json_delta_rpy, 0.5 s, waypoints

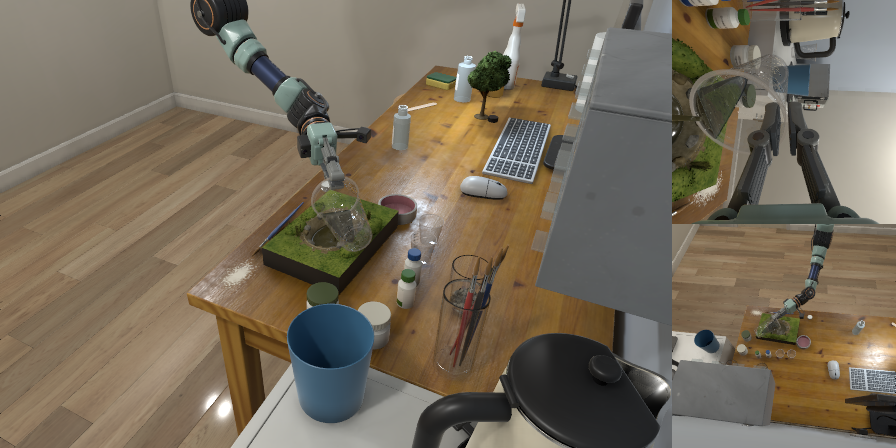R 307 -370 164, 33 -93 -18, 6 -17 98, 7. Base. Camera 368 -1179 624, -6 82 -57, 100 8 0

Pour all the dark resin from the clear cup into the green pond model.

{"arm": {"position": {"x": -5.2, "y": 14.7, "z": 5.1}, "rotation": {"roll": -10.5, "pitch": -3.6, "yaw": 0.4}, "grip": 0.00}, "base": {"forward": 0.0, "left": 0.1, "turn_left": 0.0}}
